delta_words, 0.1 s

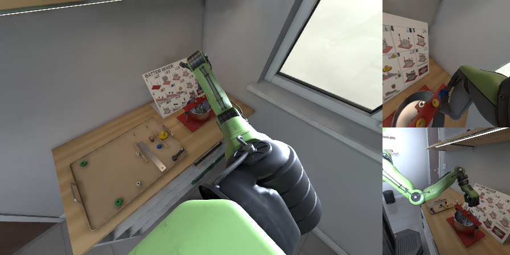R 71 455 640, 0 100 0, 58 0 82, 4, tips 21 33 107, 18 58 109, 6 45 63, -10 43 56. Base. Head -41 53. Camera 675, 0 80 61, 100 0 0

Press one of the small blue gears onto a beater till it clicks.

R left 1 tipaway 0 close 4t501511495i502489494m500500500r500500500 B500500501 E500500
